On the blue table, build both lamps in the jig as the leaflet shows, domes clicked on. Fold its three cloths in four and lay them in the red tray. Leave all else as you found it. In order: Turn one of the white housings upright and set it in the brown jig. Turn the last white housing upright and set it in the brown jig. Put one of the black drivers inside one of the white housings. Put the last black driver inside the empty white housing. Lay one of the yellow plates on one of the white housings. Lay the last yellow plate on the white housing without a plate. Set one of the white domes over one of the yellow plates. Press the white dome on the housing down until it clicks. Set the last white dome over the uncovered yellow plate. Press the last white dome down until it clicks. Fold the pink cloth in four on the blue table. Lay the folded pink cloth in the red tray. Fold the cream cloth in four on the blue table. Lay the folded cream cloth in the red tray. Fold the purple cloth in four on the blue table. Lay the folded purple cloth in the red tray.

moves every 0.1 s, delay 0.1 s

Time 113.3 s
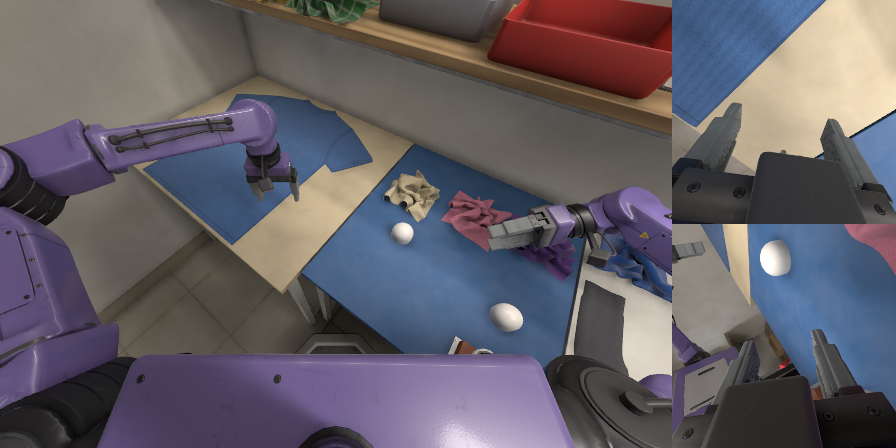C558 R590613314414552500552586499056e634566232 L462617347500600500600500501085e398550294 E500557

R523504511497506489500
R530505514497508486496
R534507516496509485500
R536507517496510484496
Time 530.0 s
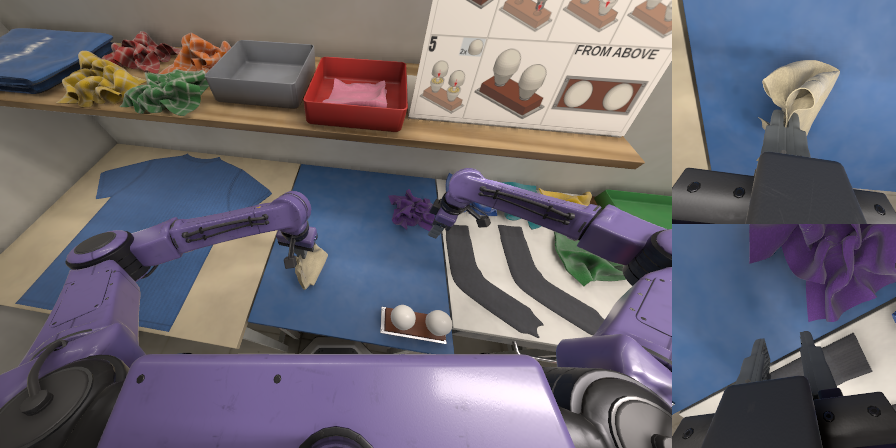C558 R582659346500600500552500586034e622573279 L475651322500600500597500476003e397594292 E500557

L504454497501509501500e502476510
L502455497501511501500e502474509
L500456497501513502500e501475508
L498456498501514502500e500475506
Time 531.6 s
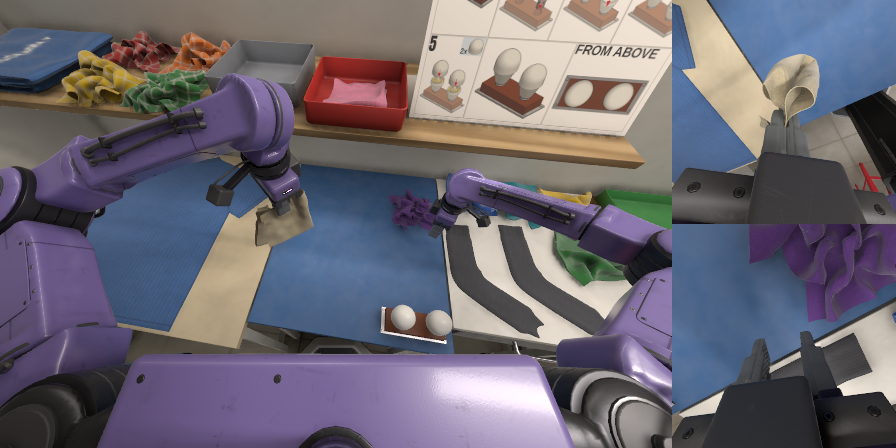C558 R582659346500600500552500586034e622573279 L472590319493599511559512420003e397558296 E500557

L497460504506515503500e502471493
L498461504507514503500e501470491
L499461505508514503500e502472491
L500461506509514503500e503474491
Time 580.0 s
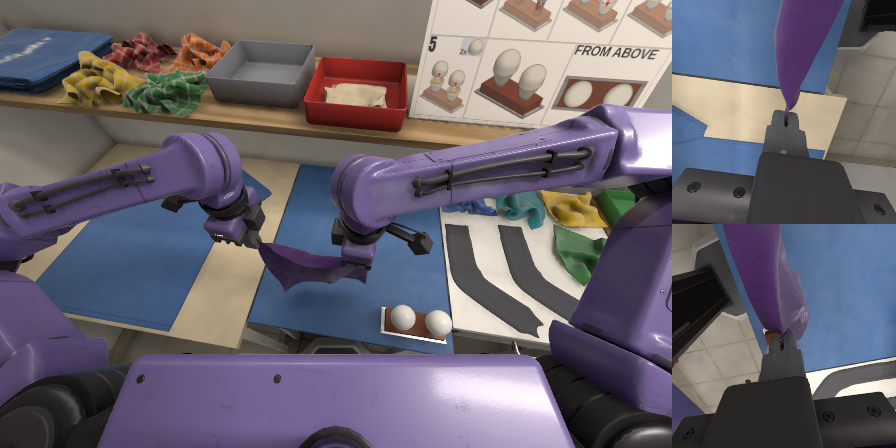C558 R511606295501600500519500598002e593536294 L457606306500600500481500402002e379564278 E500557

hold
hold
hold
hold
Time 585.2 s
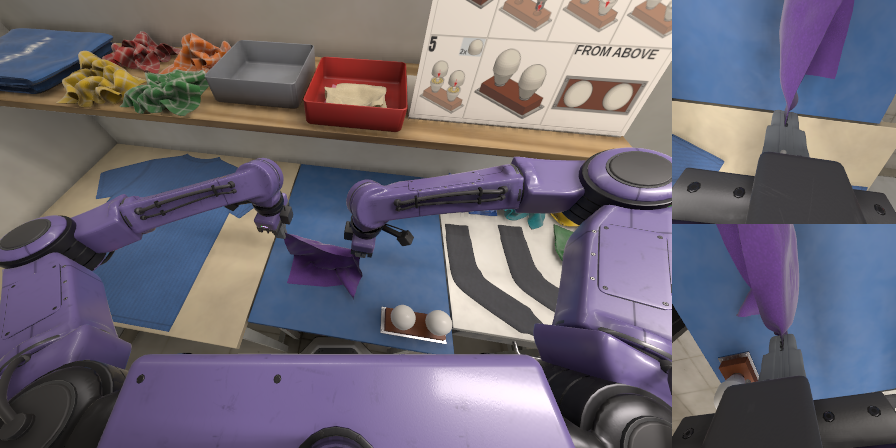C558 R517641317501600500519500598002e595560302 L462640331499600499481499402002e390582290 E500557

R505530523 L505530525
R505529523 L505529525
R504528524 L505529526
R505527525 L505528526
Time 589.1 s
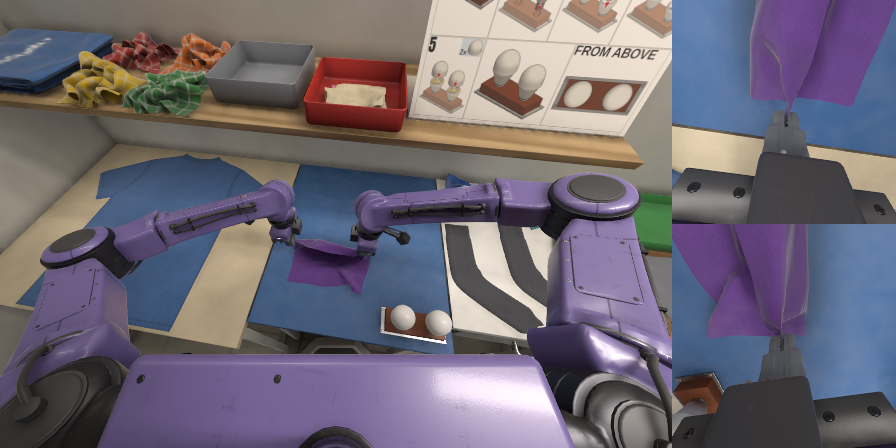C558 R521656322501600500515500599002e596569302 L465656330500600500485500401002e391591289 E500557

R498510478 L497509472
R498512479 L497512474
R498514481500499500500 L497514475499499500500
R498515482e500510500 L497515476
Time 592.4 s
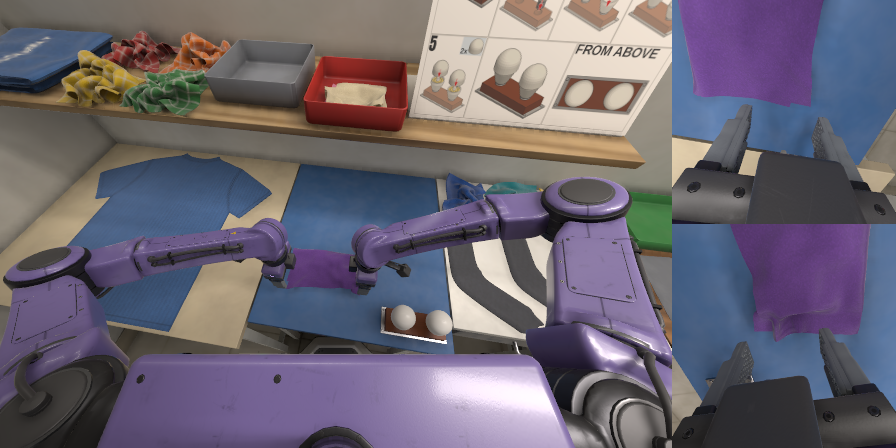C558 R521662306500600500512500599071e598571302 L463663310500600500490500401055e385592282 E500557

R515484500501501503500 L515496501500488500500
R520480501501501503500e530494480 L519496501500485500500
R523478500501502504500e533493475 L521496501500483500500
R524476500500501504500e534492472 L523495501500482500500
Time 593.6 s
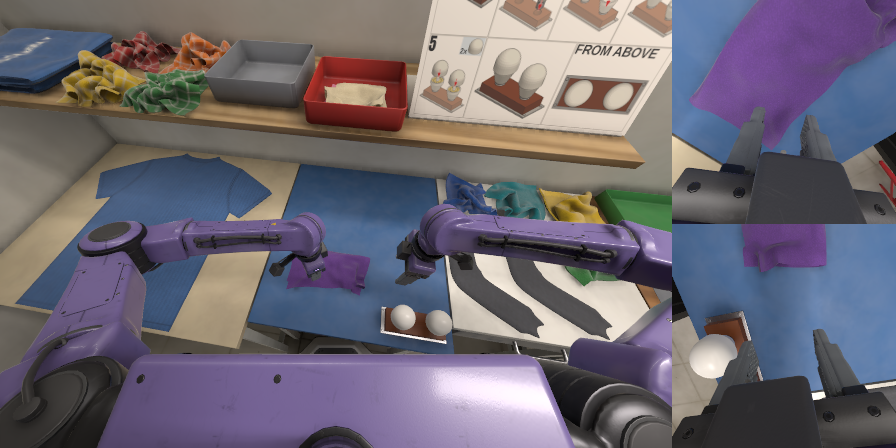C558 R545639305484599503516500599060e628566268 L485658311500600499550500413039e403594297 E500557

R528482495501501505500 L526502502500482500500
R528482495501501505500 L527503502500482500500e525503511
R528482495500500506500 L527504503500482500500e525504510
R528481496500500506500 L527504503500481500500e525504509
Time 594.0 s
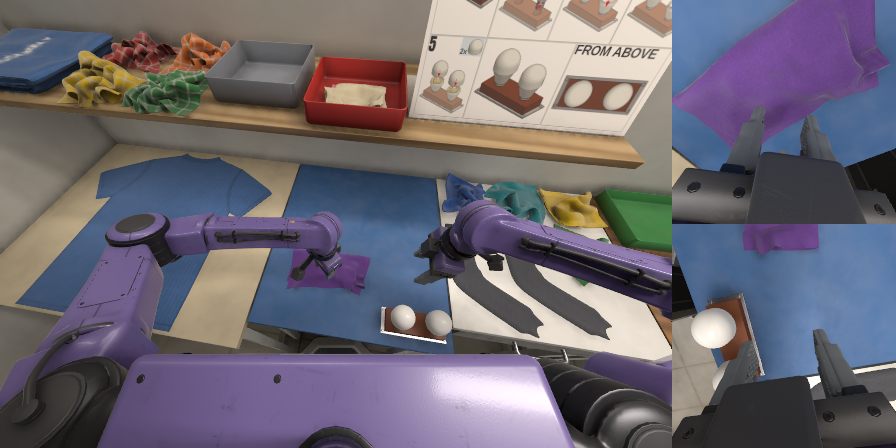C558 R554634303478598504517500599060e633569254 L493659312499600499566500425039e410594300 E500557

R528481496501500506500 L526504503501481500500e525503508
R528481495501501505500 L526503503501481500500
R528482494501501505500 L526503503501482499500
R528481494501501505500 L527503503500482499500
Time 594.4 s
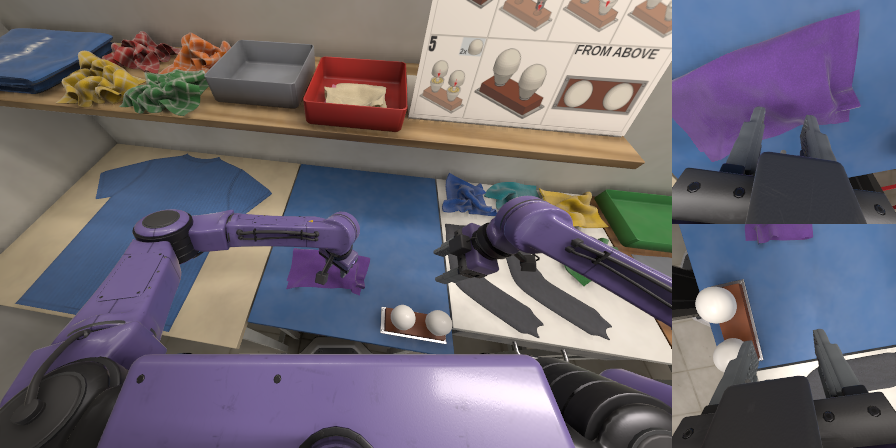C558 R565626301470595505518500598060e634576233 L504661313499600500583501444039e421595304 E500557

R528481495501501506500 L527503503500482499500e526502505
R528481496501501506500 L527504503500482500500e527503504
R528482496501500505500 L526504502500482500500e526502503
R525483496501500505500 L524503502500483500500e524502502
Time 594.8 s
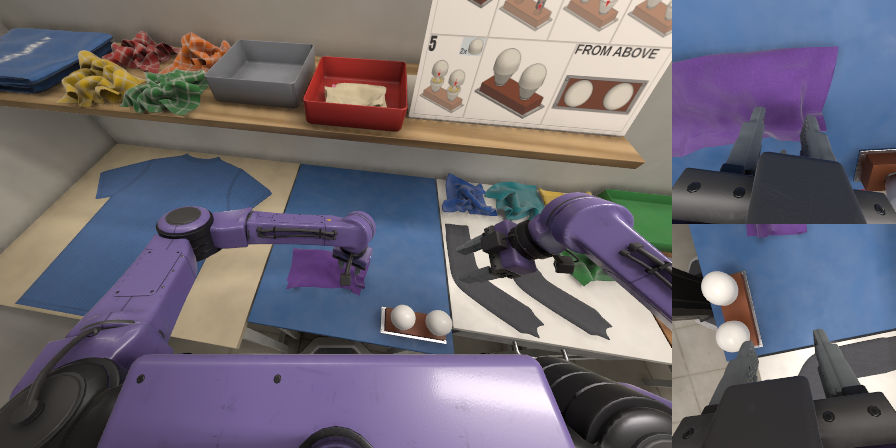C558 R574620300464593507519500598060e633580224 L512662314500600500592500461039e428595306 E500557

R522484496500500504500 L521502502500485500500
R517488497500501504500 L517502502500488499500
R513491498 L512501501501492499500
L506501501501495500500
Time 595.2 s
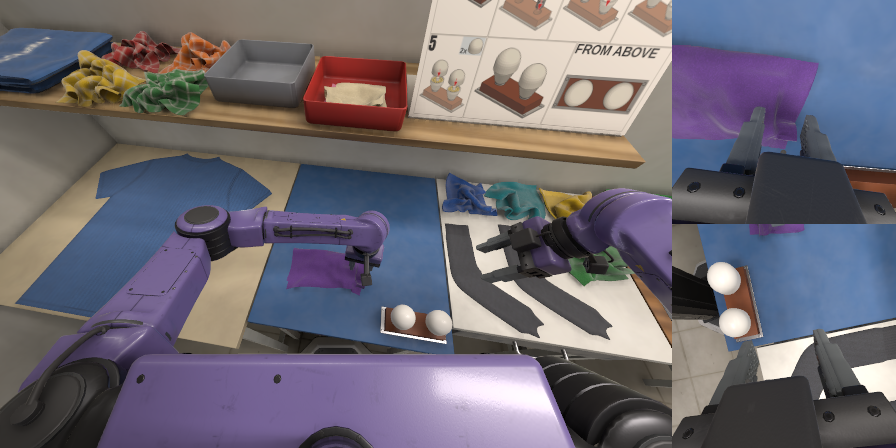C558 R582615299459591508519500598060e630583216 L520663315500600499598500479039e437595306 E500557

hold
L500500501
hold
hold
hold
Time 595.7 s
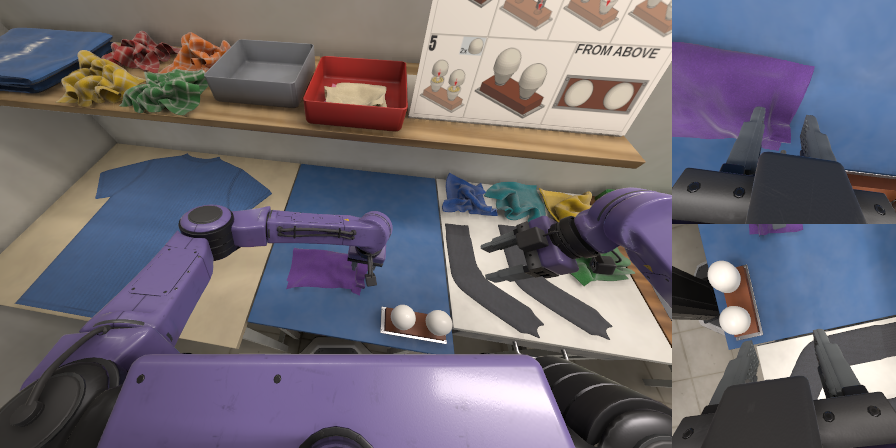C558 R583614299459591508519500598060e630583216 L521663315499600500598501481039e438595306 E500557

L501507500500503500500
L502514501500504501500
L502518501500504502500e507511495
L501517500
L500515500
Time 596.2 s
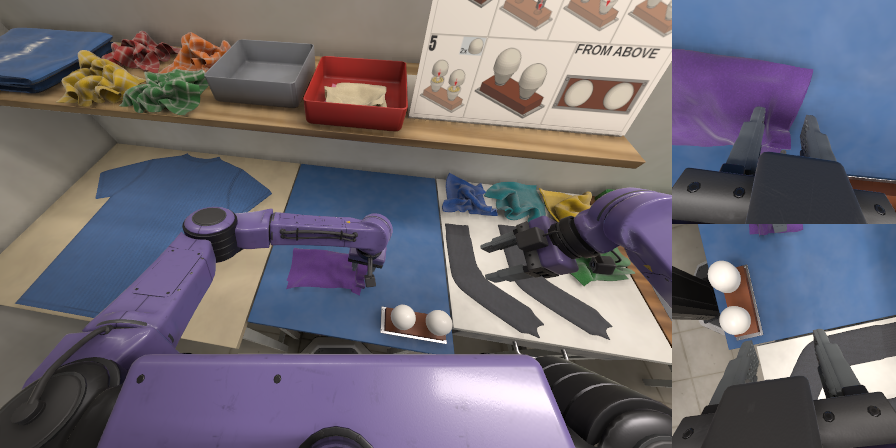C558 R583614299459591508519500598060e630583216 L521667316498600500597502478039e440597306 E500557

L499513500
L500510500
L500507500
L500506500
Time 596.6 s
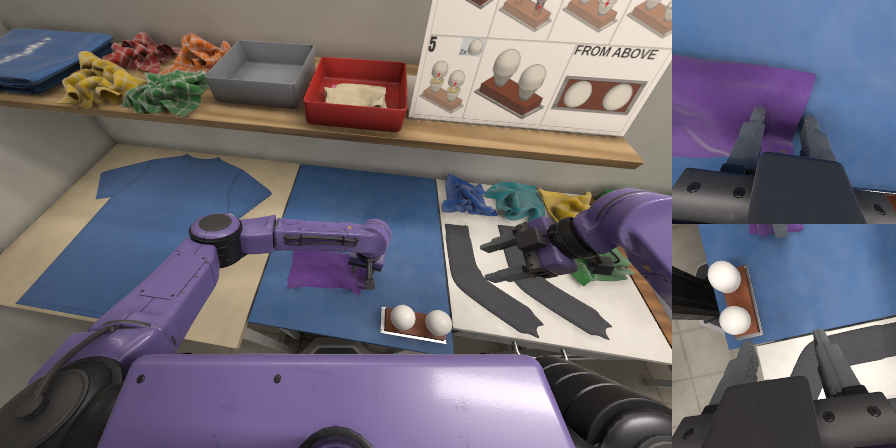C558 R583615299459591508519500598060e630583216 L521672316498600500597502477039e441600304 E500557

L500505500500500499495
L499503500
R500500500 L498503500500500499494
L497504500500500500500
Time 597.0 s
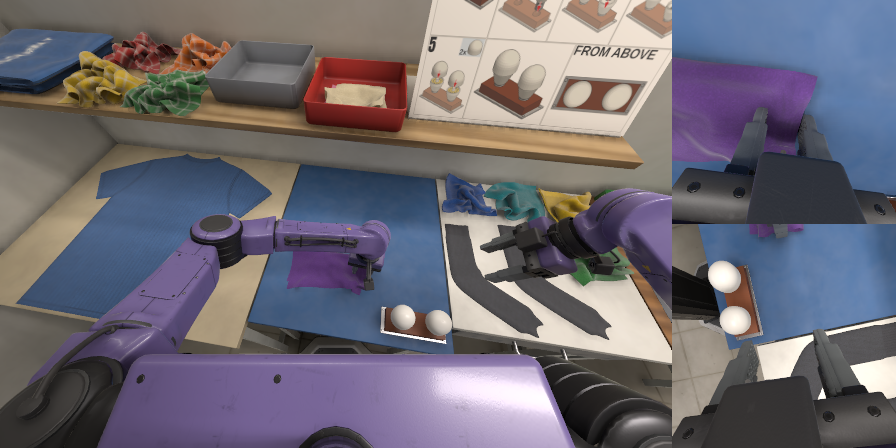C558 R583615299459591508519500598060e631583217 L521673316498600500597502477030e441600305 E500557

L497504501500500500494
L495504501
hold
L496504501
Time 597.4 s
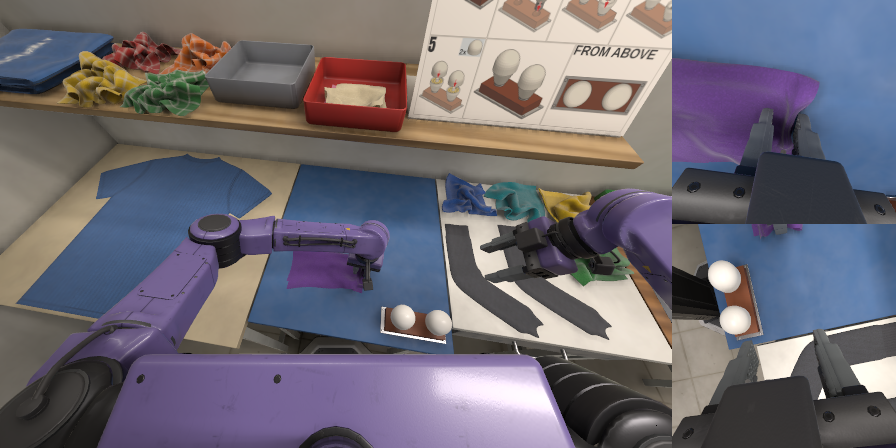C558 R583615299459591508519500598060e630583216 L520673316498600501597502477024e440600305 E500557

hold
hold
L496504501500500500496
L494504501
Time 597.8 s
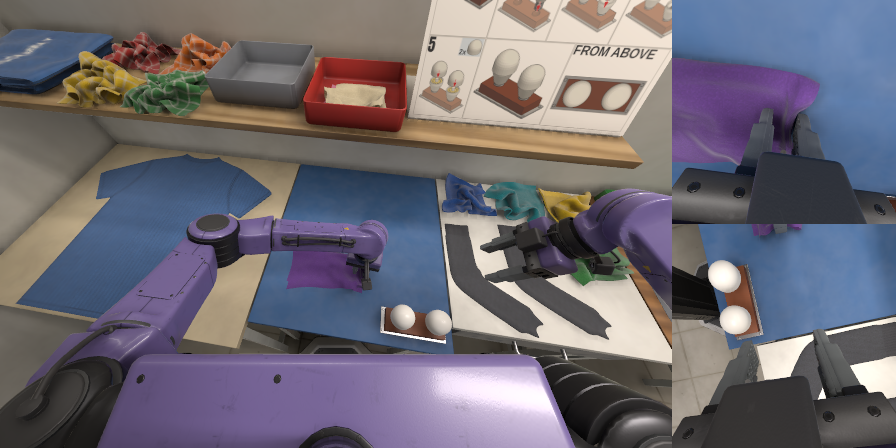C558 R583615299459591508519500598060e630583216 L520673316498600501597502477024e439600305 E500557

L493504501
L493504501e494505498
L494504502
L495504502499500501496
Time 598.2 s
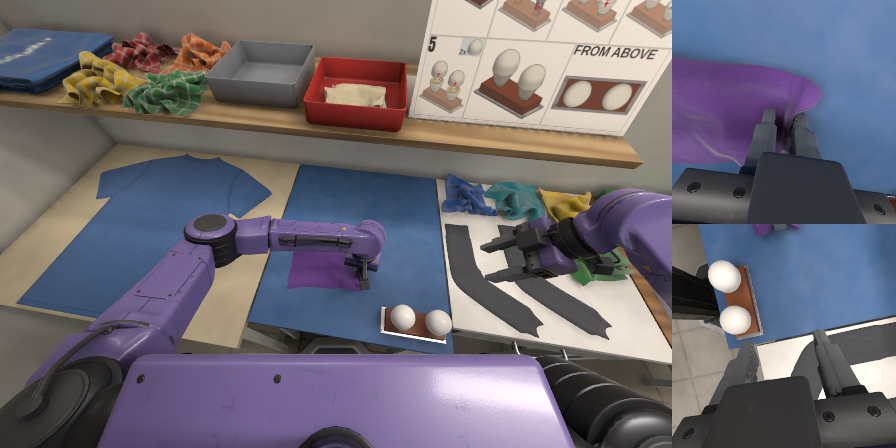C558 R583614299459591508519500598060e630583216 L518673316499600501597502477019e438600305 E500557

L494504502
L495504501500500500496
hold
L497504501500500500497
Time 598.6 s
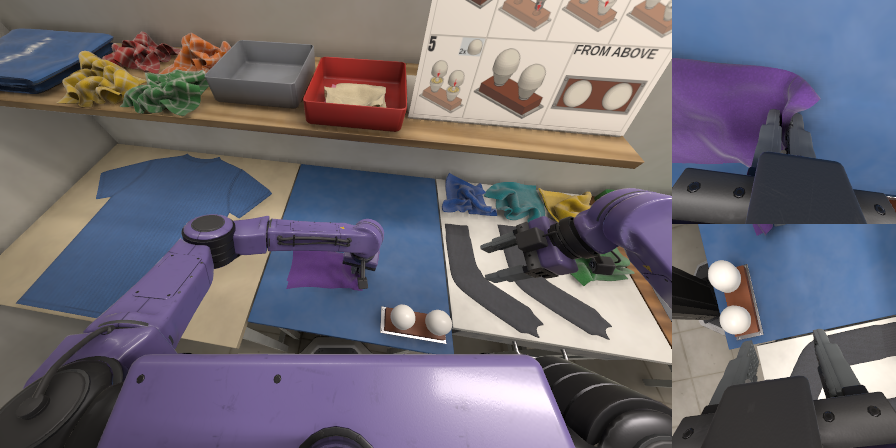C558 R583614299459591508519500598060e630583216 L517673317499600501597502477011e437600305 E500557

hold
L498504500499500500497
hold
hold
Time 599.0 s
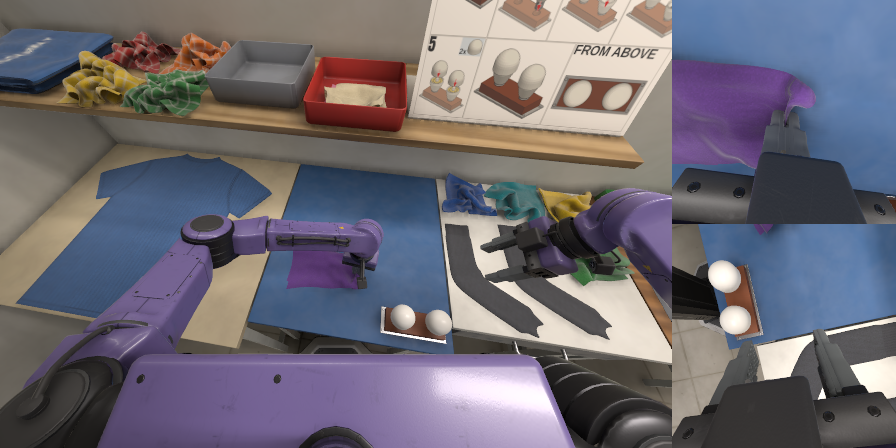C558 R583614299459591508519500598060e630583217 L517673317499600500597501477003e436600305 E500557

L498501499500499500500
L497496499500499499497
L494490499499498497500
L492483499499497495500
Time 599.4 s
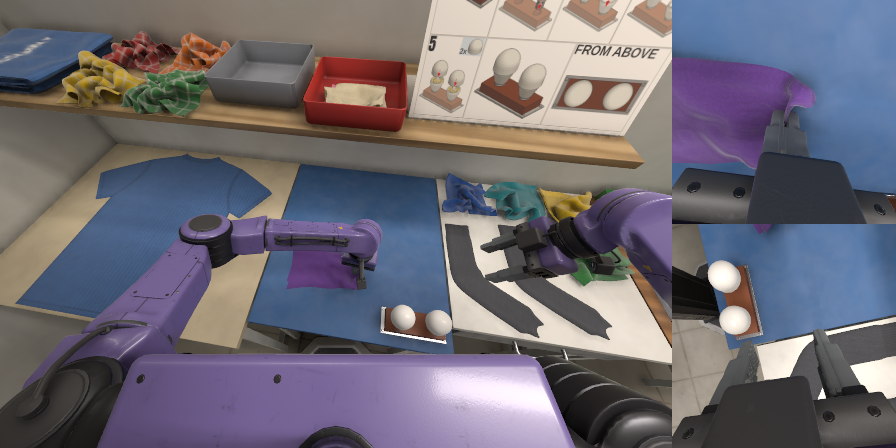C558 R583614298459591508519500598060e630583216 L516671316500600500598500478003e435599304 E500557

L489477500498496493504e474494500
L487474501498495492500e470494498
L485474502498495491500e467494496
L484475502498495491500e467493495
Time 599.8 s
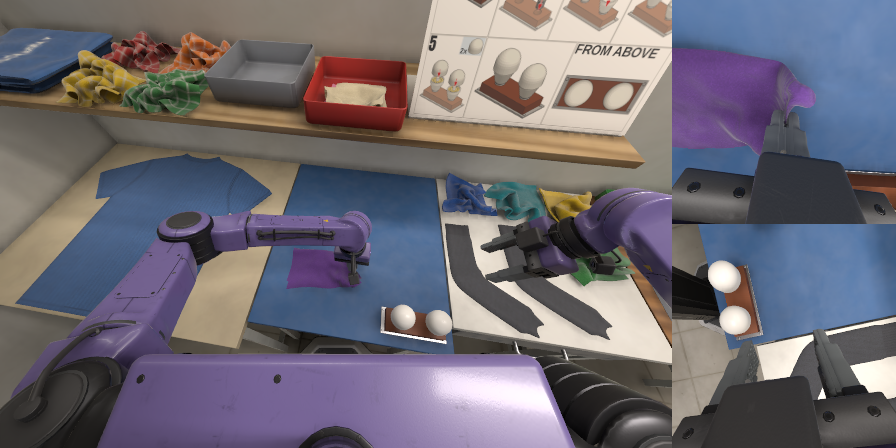C558 R583614299459591508519500598060e630583216 L513664316508600499598492483003e428598304 E500557

L481479503498497491500e465496492
L479483503498498490500
L476488503498500490500
L475490503498500489500
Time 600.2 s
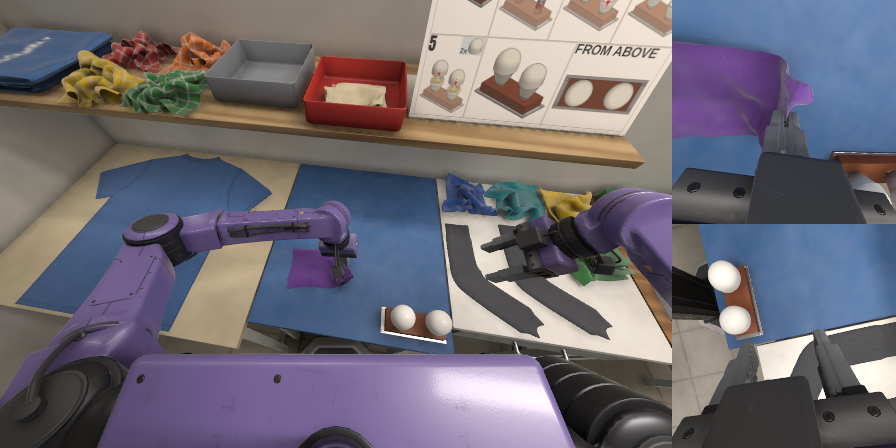C558 R583614298459591508519500598060e630583216 L505656317521598497597479487003e412596300 E500557

L475490504498500489500
L476490504499500490500e465502478
L484493502499500493500
hold
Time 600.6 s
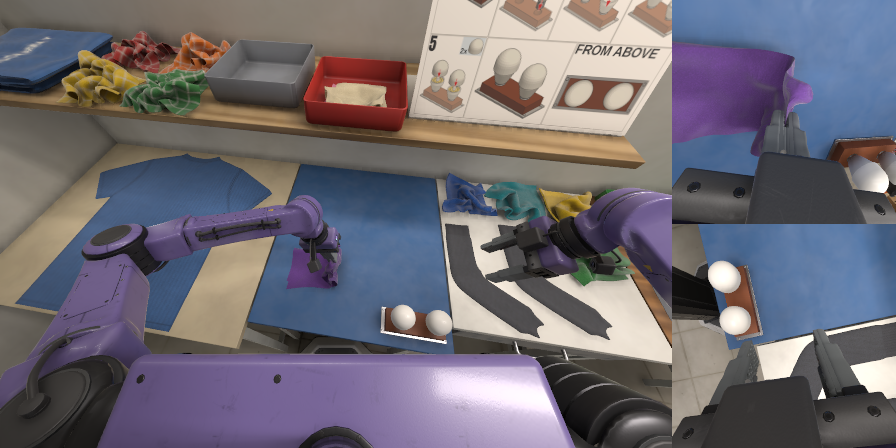C558 R583614298459591508519500598060e630583216 L497653318532595496594468487003e402596295 E500557

L498500500
hold
hold
hold
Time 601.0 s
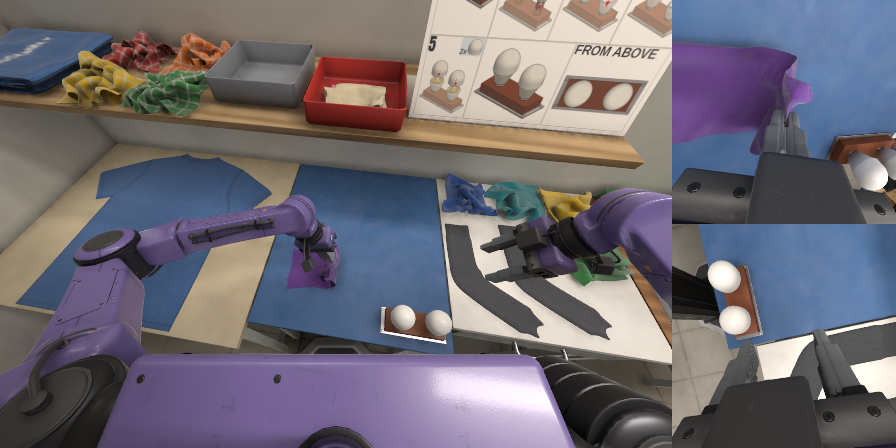C558 R583614298459591508519500598060e630583216 L496653318534594495593466487003e399596293 E500557

hold
hold
L493499501500500496500
L486498502499500492500
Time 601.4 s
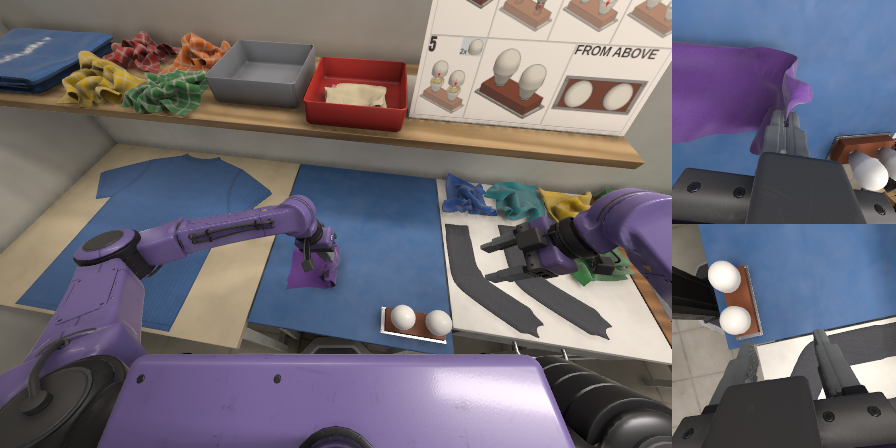C558 R583614298459591508519500598060e630583216 L496653319534594495593466487003e398596292 E500557

L480500503498500489500
L481503502498500489500
L482507502498500489500
L484507503499500489500
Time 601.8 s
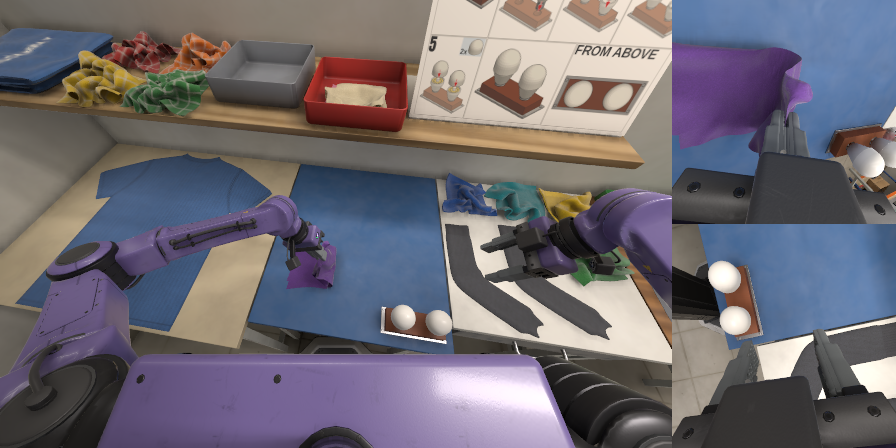C558 R583614299459591508519500598060e631583216 L490653319545589493588455488003e392597287 E500557

L483508503499500489500
L483507503499500489500
L483507502498500489500e486505478
L483507502498500489500
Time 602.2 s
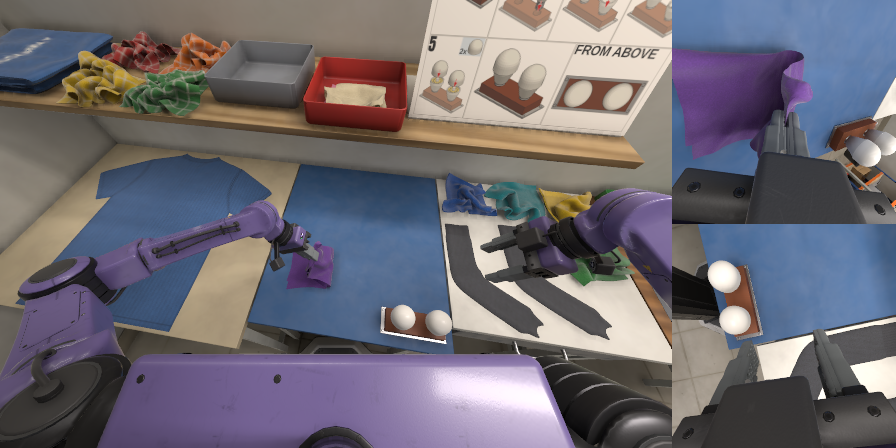C558 R583614299459591508519500598060e630583216 L483656320557581492581442488003e384598277 E500557

L485509502498499489500
L486511502498499489500
L487513502498500489500
L488514502499500489500
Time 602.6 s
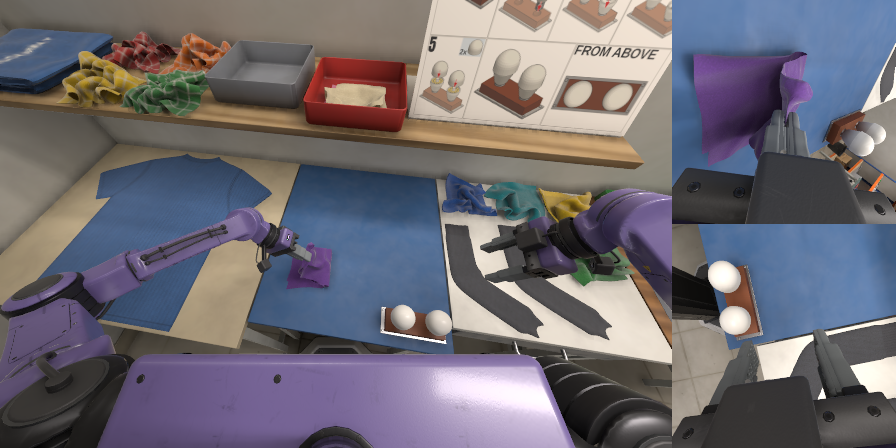C558 R583615299459591508519500598060e630583216 L478660321568573490572431490003e381599271 E500557

L488515501499500489500
L489515501499500489500
L490513501498500490500
L491512501498500491500
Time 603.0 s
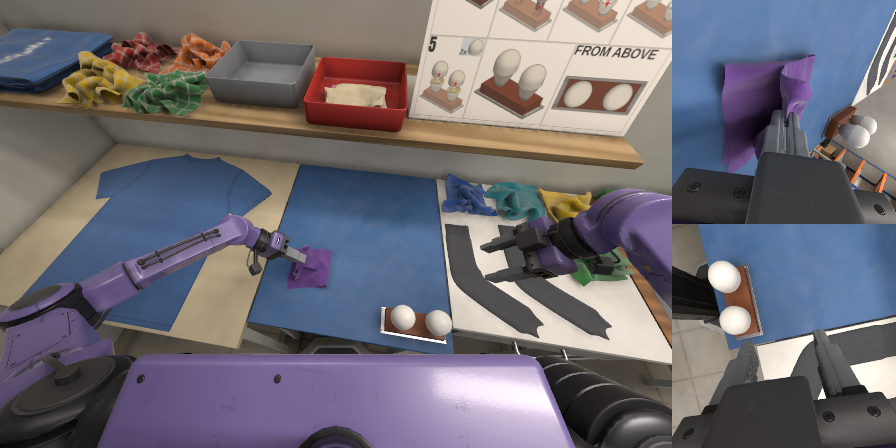C558 R583615299459591508519500598060e630583216 L474665322577563489562422491003e380602268 E500557

L493509501499500493500
L494507501500500495500
L497503501500500497500
hold
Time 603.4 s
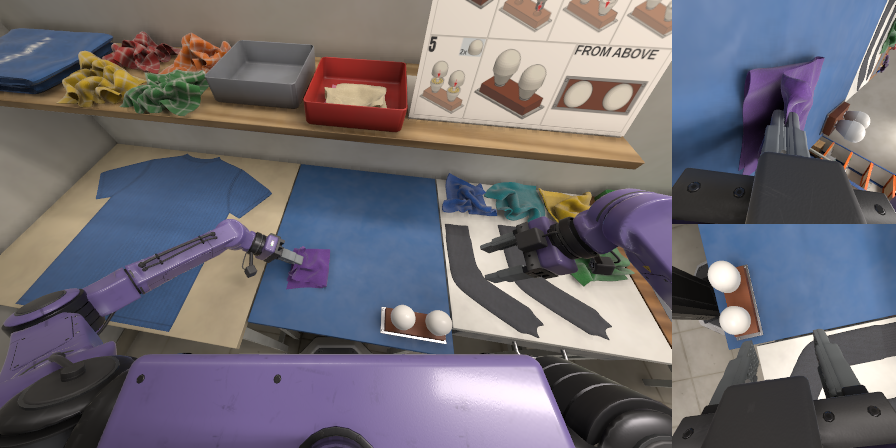C558 R583615298459591508519500598060e630583216 L472668322581557489557418492003e381604266 E500557

L500500500
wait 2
L496500499500500500490
L494500498500500500527
L495497498
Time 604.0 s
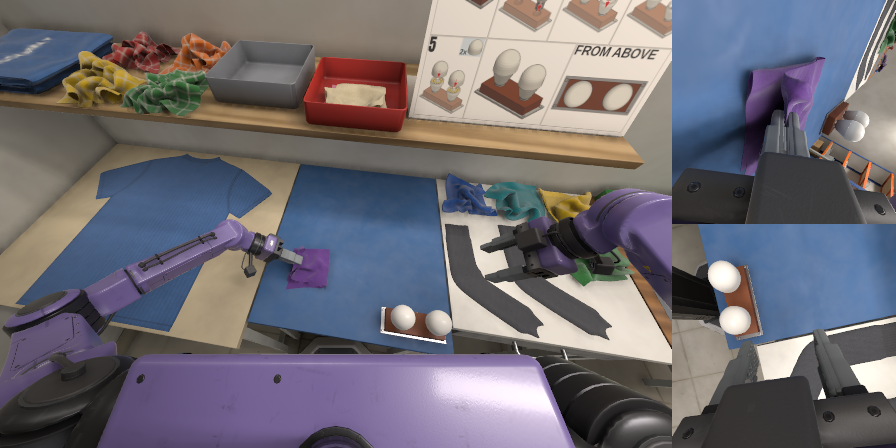C558 R583615298459591508519500598060e630583216 L471668322581557489557418492003e380604266 E500557

L500493498500500500540
L501489499500500500521
L498490500500500501518e497497497
L493491501500500505500
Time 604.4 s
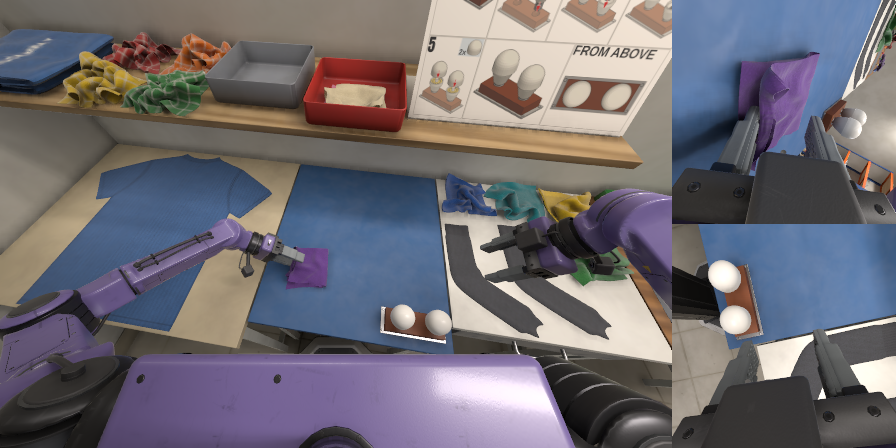C558 R583615299459591508519500598060e630583216 L471664322582557489556418492059e379602265 E500557

L489492502501500510500
L486493503502500514500
L483494502503500516500
L481497502503500518500
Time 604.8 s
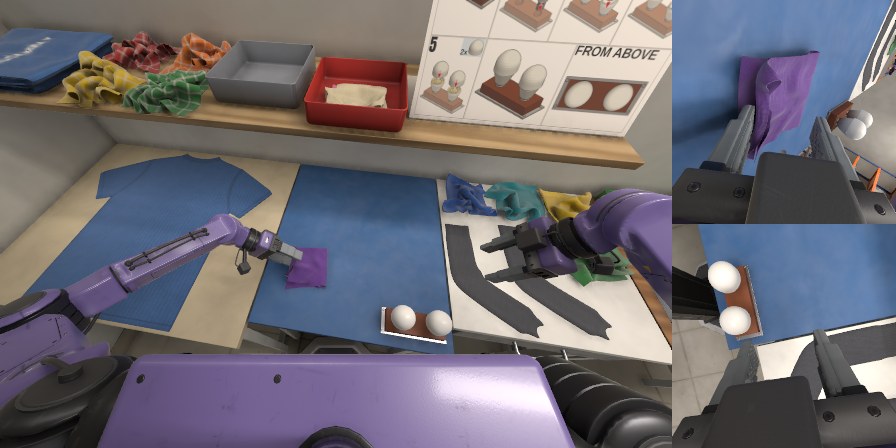C558 R583615298459591508519500598060e631583216 L468662322576565489564424491060e378599265 E500557

L482498502502500518500
L487499502501500513500
hold
hold
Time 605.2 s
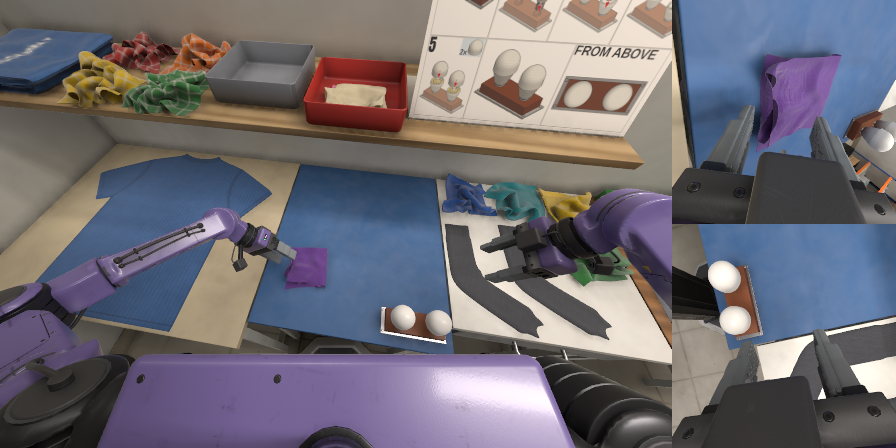C558 R583615298459591508519500598060e630583216 L462661323560579492579439490060e376594266 E500557

hold
L502500500501500503483
L503501500501500507500
L505501499502500513500e506503510
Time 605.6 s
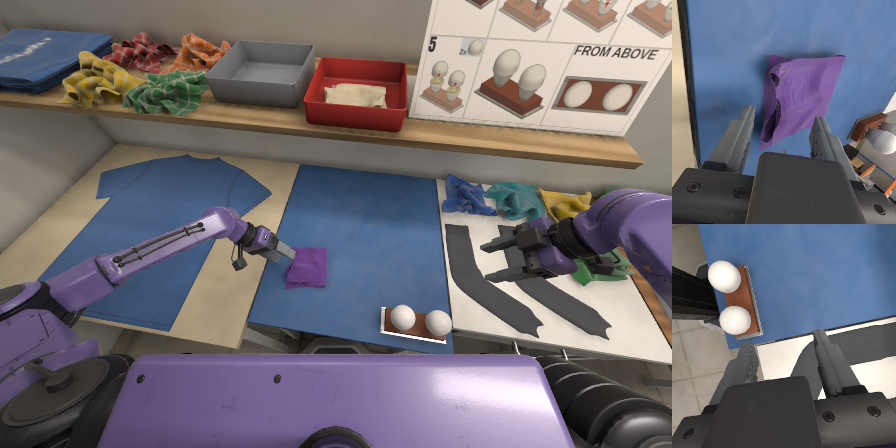C558 R583615298459591508519500598060e630583216 L461661323559580492579440489045e376594266 E500557

L506502499502500518500
L507501500503499520500
L506502500503499521500
L506502500503499521500
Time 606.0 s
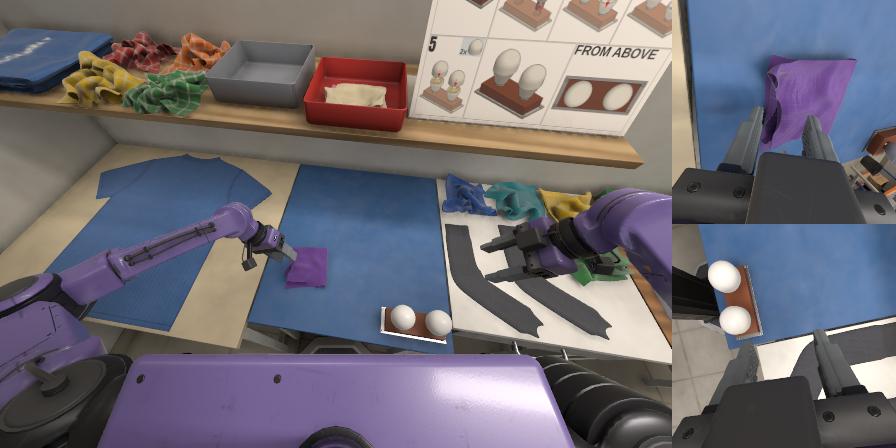C558 R583615298459591508519500598060e630583216 L464662322541591494591459488043e380594273 E500557

L506501500502499521500
L506500500503499521500e522503528
L506500500503499521500e523503527
L505500499502499518500
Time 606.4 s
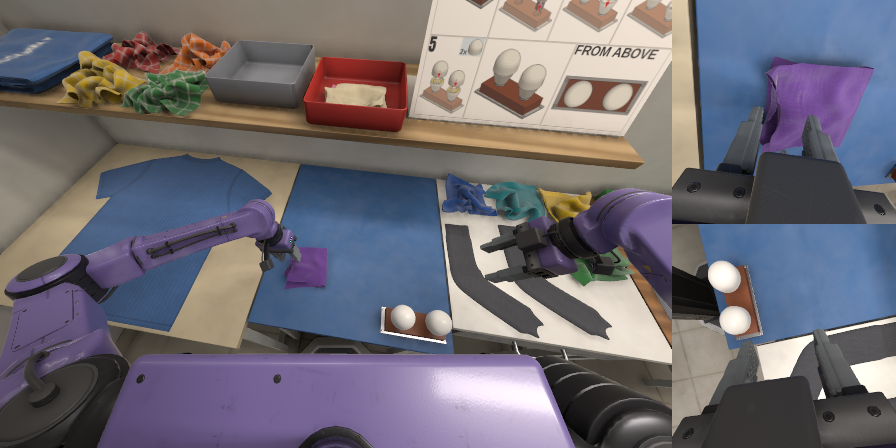C558 R583614298459591508519500598060e630583216 L465662322519598497597481489043e385595280 E500557

L504499500502499514500
hold
hold
hold
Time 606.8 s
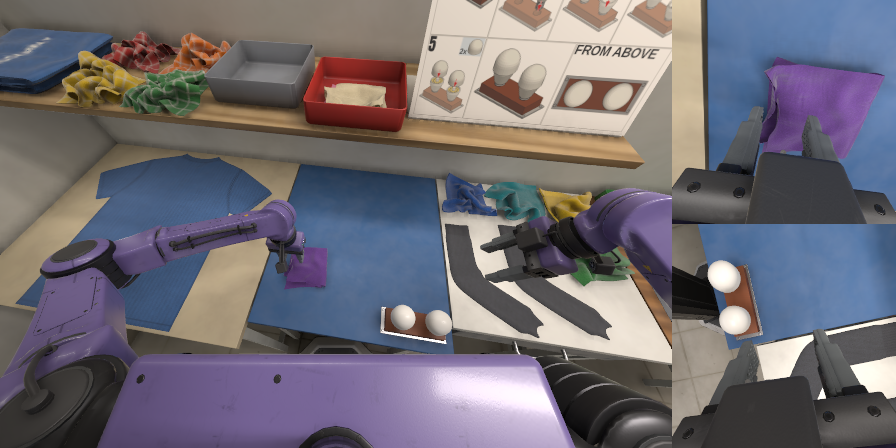C558 R583614298459591508519500598060e630583216 L467662322501600500599499489043e391595287 E500557

hold
L499507501500498498500
L499515502500497496500
L499519502499497496500
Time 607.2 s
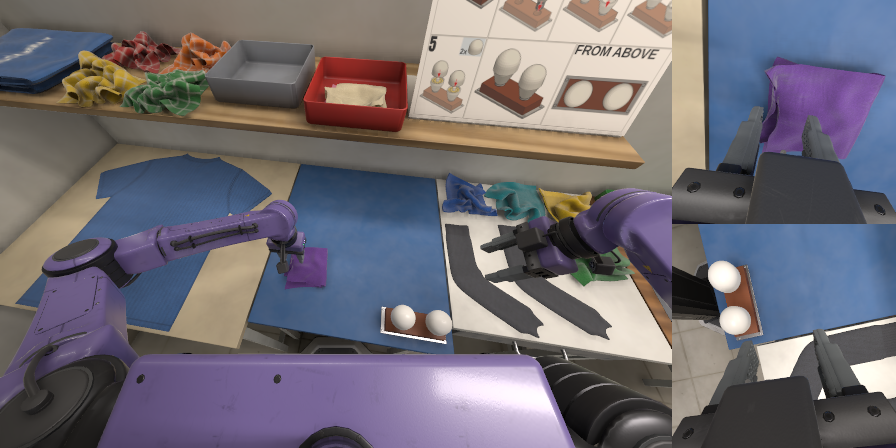C558 R583614298459591508519500598060e630583216 L467663323502600500600498490043e391595286 E500557

L499519501
L500516500
L500514499e502509497
L501510500
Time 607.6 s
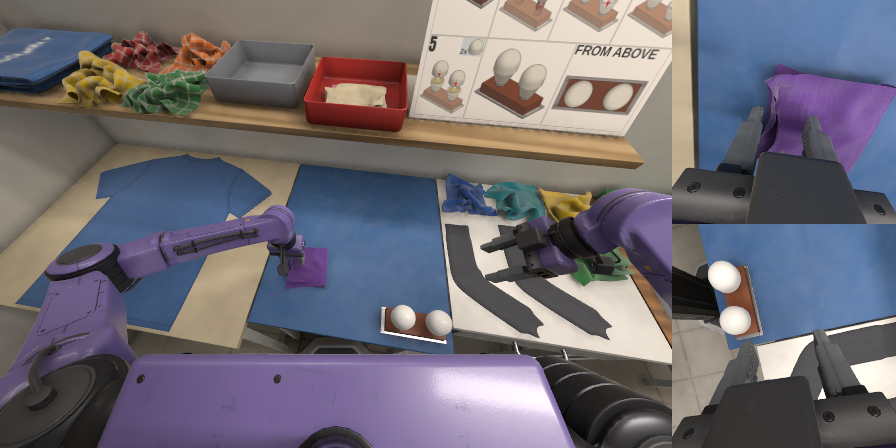C558 R583614298459591508519500598060e631583216 L467670323505600499600495492043e391598286 E500557

L500508500
L500507500
L500506500500500500495
L501503500
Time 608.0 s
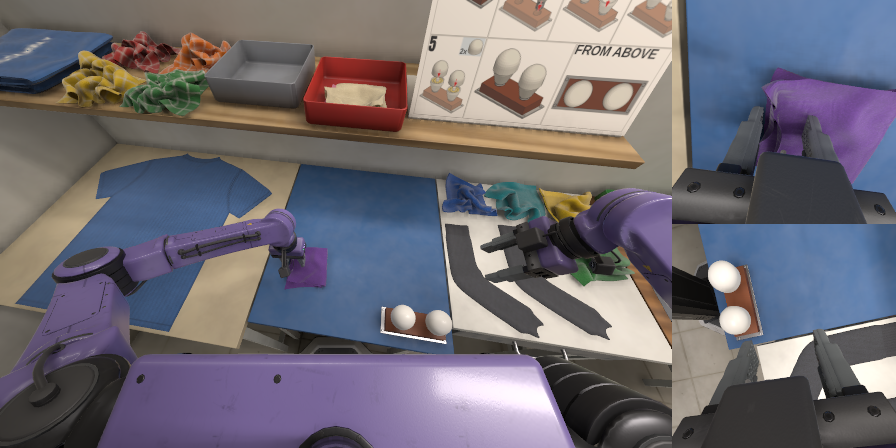C558 R583614299459591508519500598060e630583216 L467672323505600499600495492043e392599285 E500557

L502503500500500500494
L503503500
L503503500500500500494
L503503500
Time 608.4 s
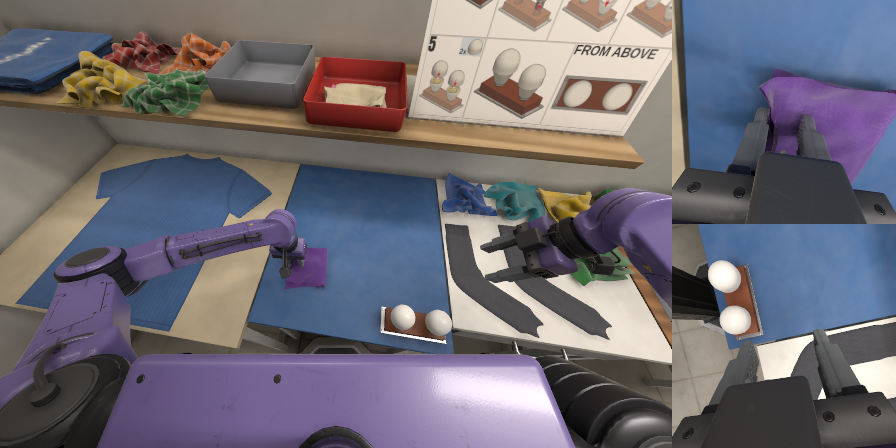C558 R583614299459591508519500598060e630583216 L467673323505600500600495492033e392599286 E500557

L503503500500500500494
L504503500
hold
L503503499
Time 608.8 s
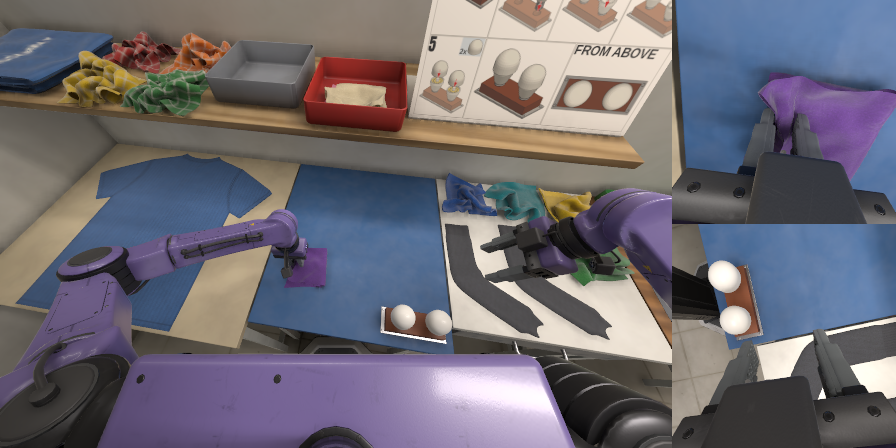C558 R583614299459591508519500598060e630583216 L469672323505600500600495492021e393600286 E500557

hold
hold
L501503499500500500503
L501503499500500500503
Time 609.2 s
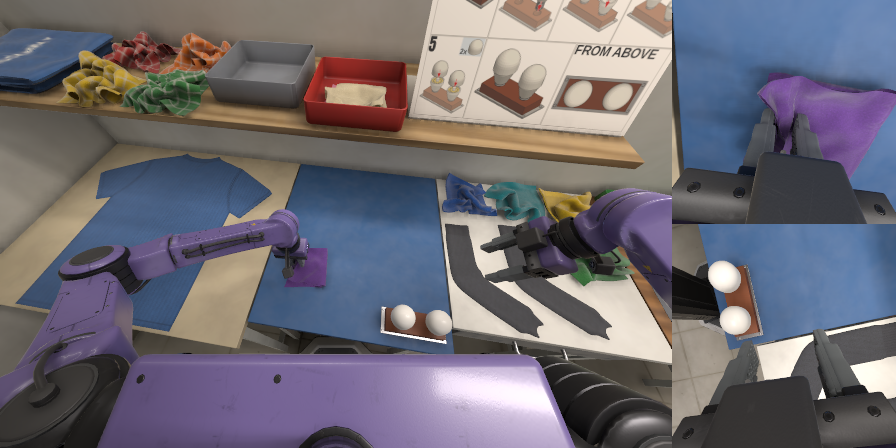C558 R583614299459591508519500598060e630583216 L469672323505600500600495492021e393600286 E500557

L500503500500500500503
L500503500499500500503
L500503500499500500503
L501503499499500500503
L501503499500500500497
hold
